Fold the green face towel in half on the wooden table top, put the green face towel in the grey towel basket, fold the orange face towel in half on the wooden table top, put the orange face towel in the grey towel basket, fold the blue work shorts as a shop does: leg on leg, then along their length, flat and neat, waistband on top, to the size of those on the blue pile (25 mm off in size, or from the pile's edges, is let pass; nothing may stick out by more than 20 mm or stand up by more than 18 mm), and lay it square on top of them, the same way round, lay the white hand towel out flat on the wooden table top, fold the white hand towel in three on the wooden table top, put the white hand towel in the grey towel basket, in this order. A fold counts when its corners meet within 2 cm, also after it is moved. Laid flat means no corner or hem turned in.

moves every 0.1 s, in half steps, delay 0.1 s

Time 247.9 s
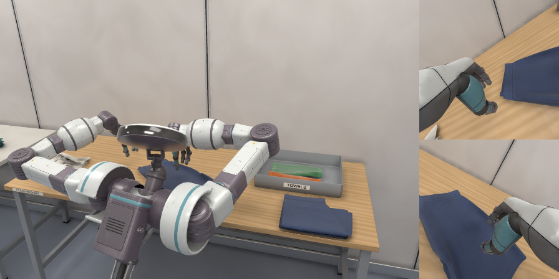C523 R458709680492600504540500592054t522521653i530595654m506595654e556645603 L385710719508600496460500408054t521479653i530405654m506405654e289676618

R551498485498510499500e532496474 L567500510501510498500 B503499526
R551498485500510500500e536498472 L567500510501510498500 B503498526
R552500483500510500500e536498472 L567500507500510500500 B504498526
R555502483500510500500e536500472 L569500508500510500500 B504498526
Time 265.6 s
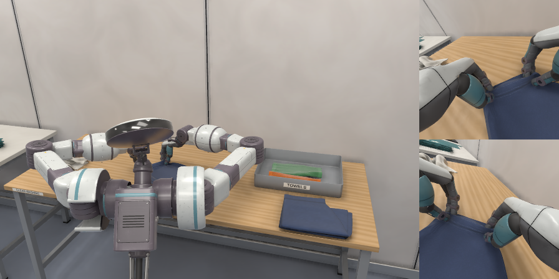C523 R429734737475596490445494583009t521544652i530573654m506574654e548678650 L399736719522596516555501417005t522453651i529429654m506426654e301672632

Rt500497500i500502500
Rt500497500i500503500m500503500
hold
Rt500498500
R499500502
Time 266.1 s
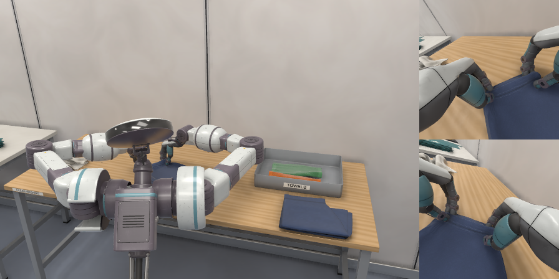C523 R429734738475596490445494583021t521538653i530579655m506578654e548679650 L399736719522596516555501417005t522453651i529429654m506426654e301672632

Rt500496500i500503500m500504500
hold
hold
hold
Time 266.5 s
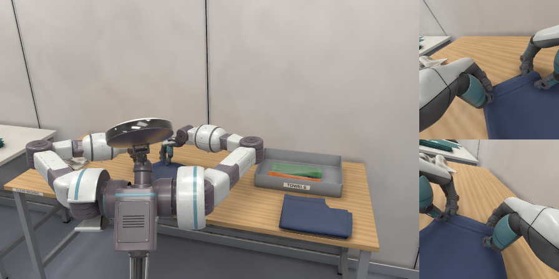C523 R429734738475596490445494583029t521533653i530583655m506583654e547679650 L399736719522596516555501417005t522453651i529429654m506426654e301672632

Rt501497500i500503500m500503500
R499500502
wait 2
Rt500499500
Rt500498500i500501500m500501500
Rt500496500i500503500m500503500
hold
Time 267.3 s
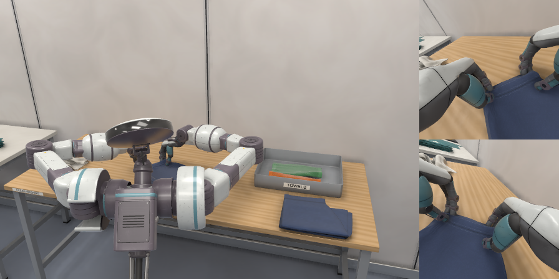C523 R429734738475596490445494583036t522530653i530586655m506586654e547679650 L399736719522596516555501417005t522453651i529429654m506426654e301672632

hold
Rm500501500
R499500502t500497500i500503500m500504500
hold
hold
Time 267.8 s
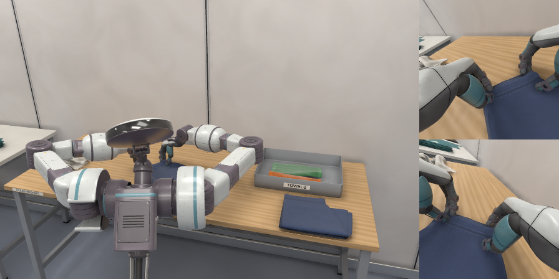C523 R429734738475596490445494583043t521526653i530590655m506590654e547679650 L399736719522596516555501417005t522453651i529429654m506426654e301672632

hold
hold
Rt500498500i500501500m500501500
Rt500496500i500503500m500503500
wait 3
R499500502t500496500i500504500m500503500
hold
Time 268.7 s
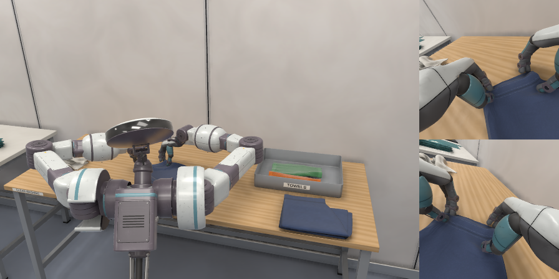C523 R429734738475596490445494583053t521522653i530594655m506595654e547679650 L399736719522596516555501417005t522453651i529429654m506426654e301672632

Ri500503500
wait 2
Rt500499500i500501500m500501500
Rt500497500i500503500m500503500
R500498503
hold
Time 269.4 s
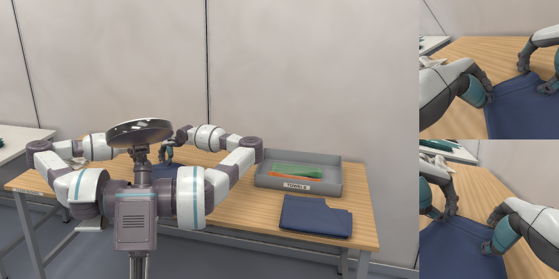C523 R429734739475596490445494583061t521518653i530599655m506599654e547679650 L399736719522596516555501417005t522453651i529429654m506426654e301672632

R500500500t500498500
Rt500496500i500503500m500503500
R500500500
hold
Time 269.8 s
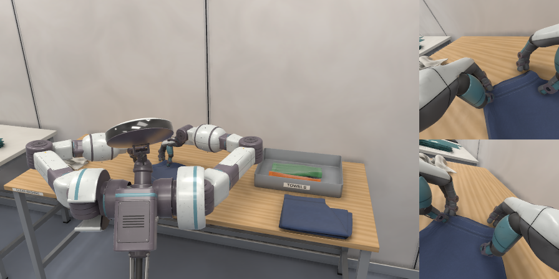C523 R429734739475596490445494583067t521514653i530602655m506602654e547679650 L399736719522596516555501417005t522453651i529429654m506426654e301672632

R499500502
hold
hold
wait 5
R498500499502500497500 L500500500501500498500
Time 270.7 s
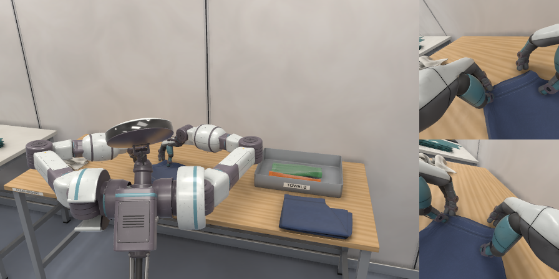C523 R429734739475596490445494583070t521513653i530603655m506603654e546679650 L399736719522596516555501417005t522453651i529429654m506426654e301672632

R497500498502500494500 L500500500502500497500
R494500495503500490500 L498500499505500494500
R492504497502502487500 L498500499507500490500
R492506497502502487500 L497500498505500489500
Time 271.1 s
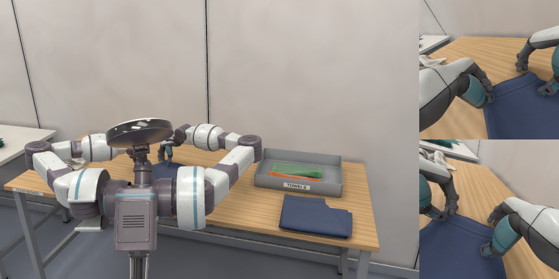C523 R428734738480598492445496583070t521513653i530603655m506603654e545677651 L399736719525595518555501417005t522453651i529429654m506426654e300673631

R496506499503500490500e484480508 L497500500503500492500
R500510500502500494500 L499500502502500497500
R500514500
R501514498
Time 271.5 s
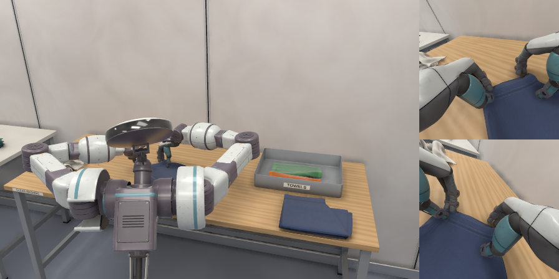C523 R428736738486599493445498584070t522513653i530603655m506603654e543674652 L399736719529593520555501417005t522453651i529429654m506426654e298674629

hold
R500512500
hold
Rt499499501
hold
Rm500501501
Rt499498500 L502502501
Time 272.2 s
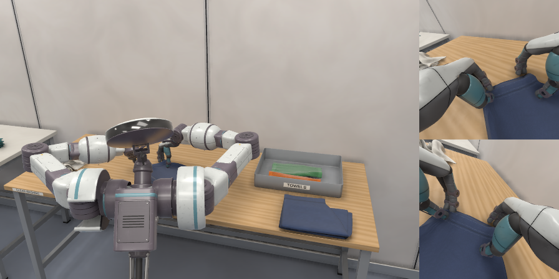C523 R428736738486599493445498584070t522513654i530603655m506603654e542674653 L399736719529593520555501417005t522453651i529429654m506426654e298674629

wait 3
R502512497t499500500m500499500
R504512495t500504500i500497500m500498500
R503512492t500509499i500494499m500496499
R503512492502500501500t500510499i500493499m500495499
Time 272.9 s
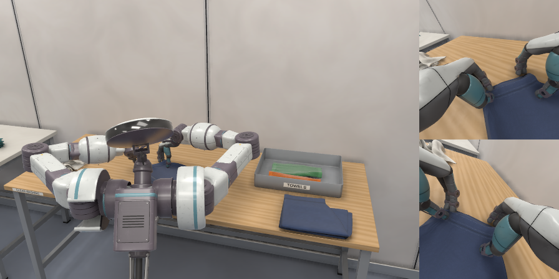C523 R428736738486599493445498584069t522514653i530603655m506603655e543674652 L399736719529593520555501417005t522453651i529429654m506426654e298674629

R505512494t501515498i499490499m500493499
R504512495t501516498i499490499m500493499
R502512497t501515499i500491500m500493500
R502510497503500502500t500512499i500493500m500493500
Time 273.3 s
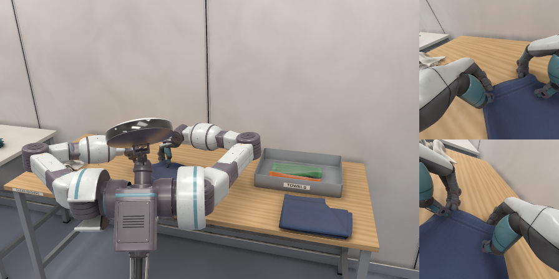C523 R429736736486599493445498584049t522525652i529592654m506596653e544674652 L399736718529593520555501417005t522453651i529429654m506426654e298674629

R502510497t500510499i500494500m500494500
R504512495t500508499i500495499m500494500
R504512495t499504500
R504510495t499502500i500499500m500497500
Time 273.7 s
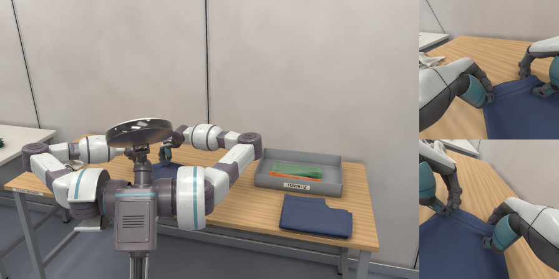C523 R429736735486599494445497584033t523534651i530584654m506589653e546674651 L399736719529593520555501417005t522453651i529429654m506426654e298674629

R502510497502500501500t499499501
R502512497t499497501i500501501
R502512497502498501500
Rt499496501
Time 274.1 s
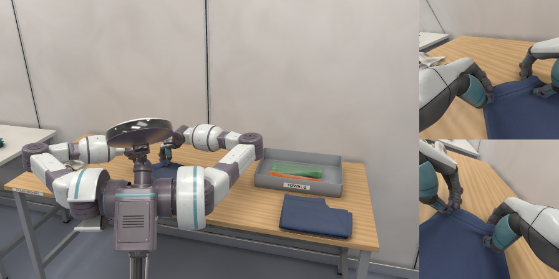C523 R430736735485599495445496584029t522536651i530584654m506586654e547674650 L399736719529593520555501417005t522453651i529429654m506426654e298674629

Rt499495501
Rm500499501
Rt499494502i500501500
R504512498
R506512495t499495502i500499500
R506512492502500501500t499497501m500499500
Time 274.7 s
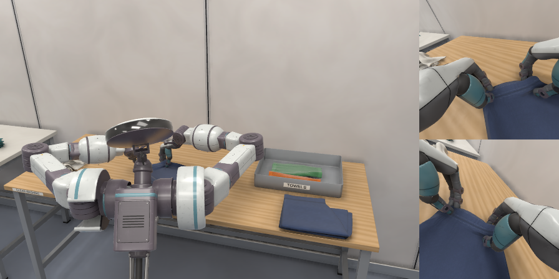C523 R430736734485599495444495583029t523536652i530586654m506586655e547674650 L399736719529593520555501417005t522453651i529429654m506426654e298674629

R505512494t499503499i500494499m500496499
R505512494t500509498i500491498m500494498
R505512494t500510498i500490498m500494498
R505512494
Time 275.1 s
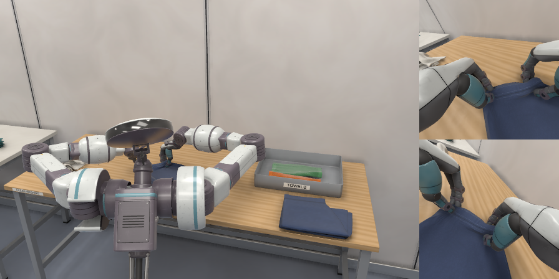C523 R431736733485599496445495583019t523541651i530580653m506582653e549675649 L399736719529593520555501417005t522453651i529429654m506426654e298674629

R504510495500500503500t499507499i500494499m500497500
R504510495t499506499i500495499m500497500
R504510495t499506499i500495499m500496500
R504510495i500494499
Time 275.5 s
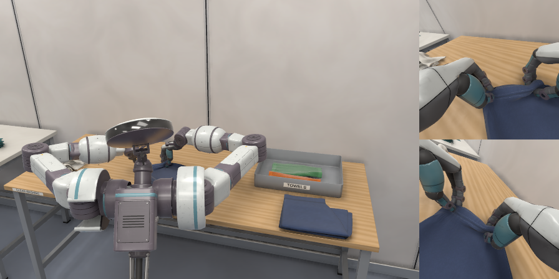C523 R432736732483599496445494583010t523547650i530576653m506579653e550675648 L399736719529593520555501417005t522453651i529429654m506426654e298674629

R504510495t500505499m500496499
R502510497502500501500t500505499i500493499m500496499
Rt500506498i500493498m500495499
Ri500492498
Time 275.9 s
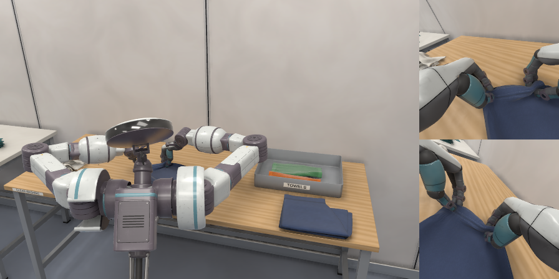C523 R432736731483598497445493583008t523548650i530576654m506577653e551675647 L399736719529593520555501417005t522453651i529429654m506426654e298674629

Rm500495499
hold
R501510498500500500500
Rt500507498i499492498
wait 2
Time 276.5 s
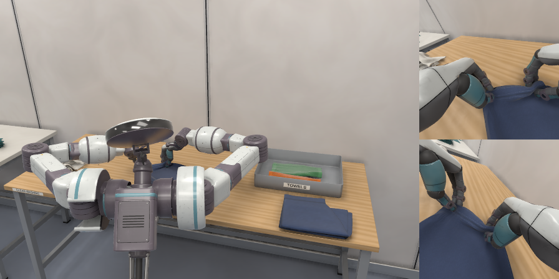C523 R432736731482598498445492583007t523548650i530575654m506575654e552675647 L399736719529593520555501417005t522453651i529429654m506426654e298674629

hold
Rm500496499
hold
Ri500491498
Rt500508498
Rm501496498
R503506500i500491497m501495498
R502500497e500490500 L500498500502500501500
R502490497 L501492498
R504480495t500509497 L502488497503500502500
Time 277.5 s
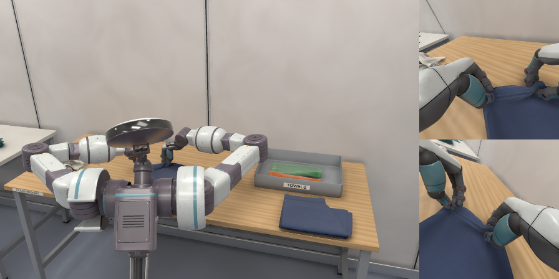C523 R432736731483598498445492583006t523548651i530574654m506574653e552675647 L399736719529593521555502417005t522453651i529429654m506426654e298674629

R504474495 L504484495
R504472495 L505484494
R504474495 L504482495e498500499
R504476495 L504480495
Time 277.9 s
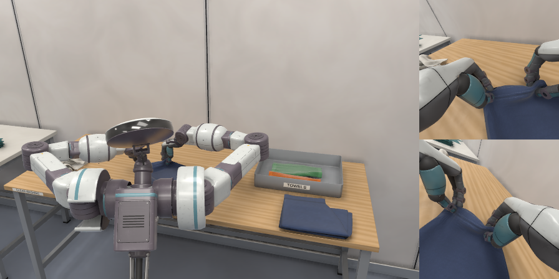C523 R433731730483598498445492583005t523548651i530574654m506573653e553672646 L400733718528593522555503417005t522453651i529429654m506426654e298673629

R504478495 L503478492500500500500
R505478494 L506474492
R505478494 L506472492
R505478494 L506470492
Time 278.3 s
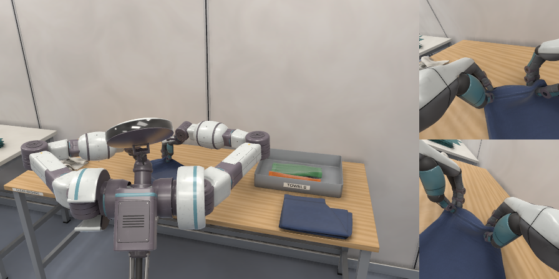C523 R434726729483598498445492583005t523548651i530574654m506573653e554670645 L401728716528593522555503417005t522453651i529429654m506426654e298671629

R504480495 L506472492
R504484495 L506474492
R502488497 L504480495
R502492497 L501484496
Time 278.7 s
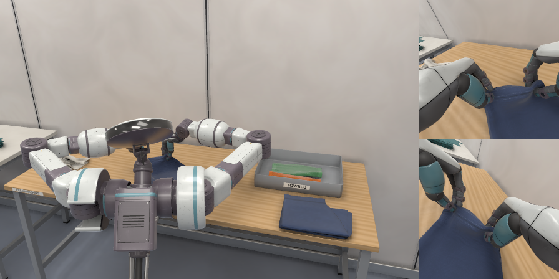C523 R434722728483598498445492583005t523548651i530574654m506573653e555669645 L402722715528593522555503417005t522453651i529429654m506426654e298668629

Re501490498
hold
hold
hold
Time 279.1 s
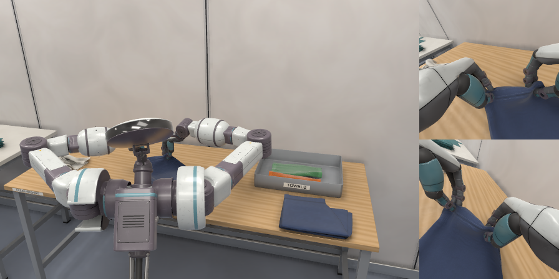C523 R435721727483598498445492583005t523548651i530574654m506573653e556667644 L402721714528593522555503417005t522453651i529429654m506426654e298667629

hold
hold
hold
L501498498
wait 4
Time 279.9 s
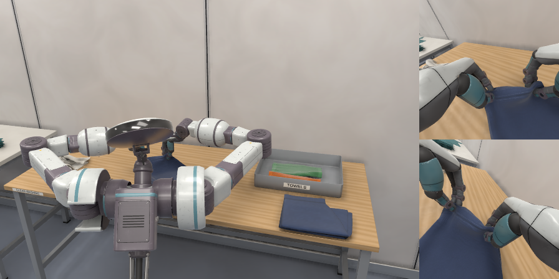C523 R435721727483598498445492583005t523548651i530574654m506573653e556667644 L402720714528593522555503417005t522453651i529429654m506426654e298667629

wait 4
R502492497 L501490496
R504482495 L503478492502500501500e498498499
R507468490502502501500 L507464488503502502500
R509460487503502502500 L509456484503502502500
R511456485503502502500 L510448483505502504500
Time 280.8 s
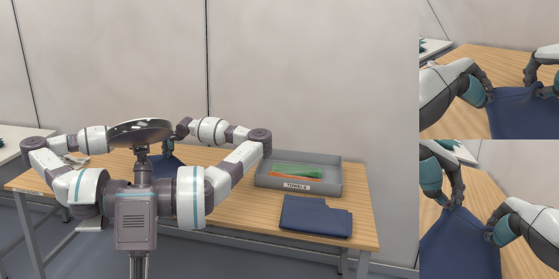C523 R435718726482598498445492583005t523548651i530574654m506573653e557666643 L403717713527593523555504416005t522453651i529429654m506426654e298666629

R509454487 L512448484
R508456486502502501500 L512450484502502504500
R509456487502502501500e513476485 L509450484502502504500e505478504
R511454485502502504500 L509450484505502504500
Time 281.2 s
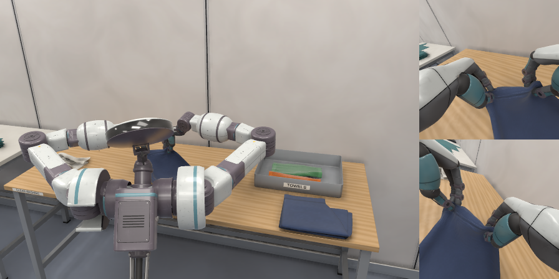C523 R437709724481598500447490584005t523548651i530574654m506573653e560663641 L405706710526593525554508416005t522453651i529429654m506426654e299660629

R509454484 L511448485505502504500
R511454485502502501500 L511448485
R511454488502502501500 L511450485502502504500
R511454488503502502500e513480485 L511450485504502505500e506480502
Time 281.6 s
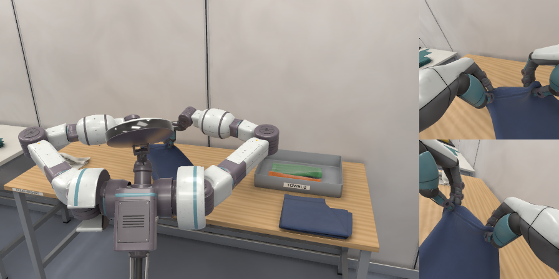C523 R439699721479598502448487584005t523548651i530574654m506573653e563659638 L407695707524593528552512416005t522453651i529429654m506426654e300655628

R511454485503502502500e515480483 L513450485505504504500e509480501
R511452485505502504500e515482483 L513450485505504504500e504476498
R511452485505504504500e516484482 L511450485505502504500e508472499
R512450487505504504500 L512448487506502502500e508474499
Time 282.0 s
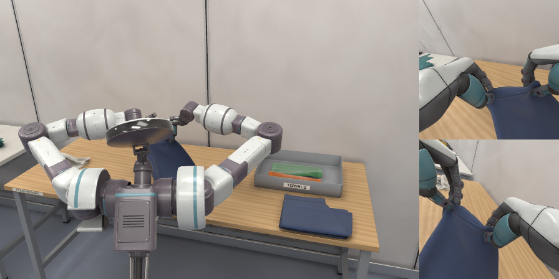C523 R441690718477597504450484585005t523548651i530574654m506573653e566656634 L410685704522593530550516415005t521453651i529429654m506426654e302650629

R513452485506502502500 L512448487506504502500e505476496
R512452487506502502500 L511448485505504504500e507476498
R512450487506504502500 L511450485505504504500
R512450487505504504500 L512450487506504502500
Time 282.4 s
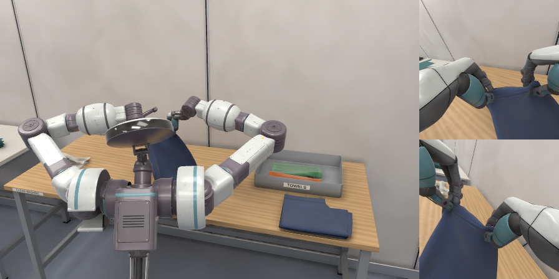C523 R444681715476597509452480585005t523548651i530574654m506573653e569652630 L412676701521592533548520414005t522453651i529429654m506426654e303644628

R513450485505504504500 L512450487508502503500
R513448485506502505500 L512448487506502505500
R513450485508502503500e513482479 L512448487505504504500e511476498
R513450485506504502500 L512450487506504502500
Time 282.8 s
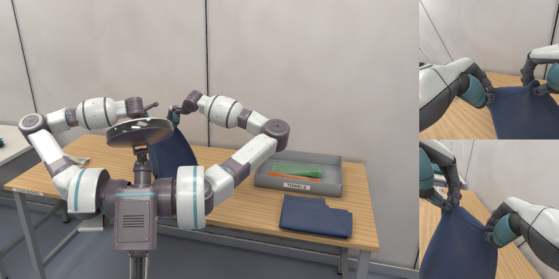C523 R446669712473595514455475586005t523548651i530574654m506573653e572650627 L415664698519591537545525415005t521453651i529429654m506426654e306638627

R513450485506504502500 L512450487506504502500
R513450485505504504500 L512450487508504503500
R516450485505504504500 L514450488506504505500e512474497
R515450483508504503500 L512450487506504505500e510478497
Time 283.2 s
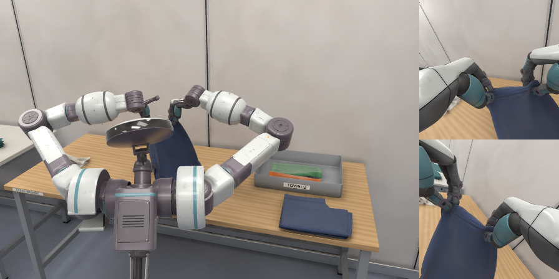C523 R449659709472594519458470586005t523548651i530574654m506573653e574647623 L417653696519590540542530414005t522453651i529429654m506426654e307633626

R513452485508504503500 L512450487508504503500e508480496
R513452485508506503500e509496487 L513450485509506501500
R515452483508506503500e506508495 L513452485508506503500
R516450485508506503500 L513452485508506503500
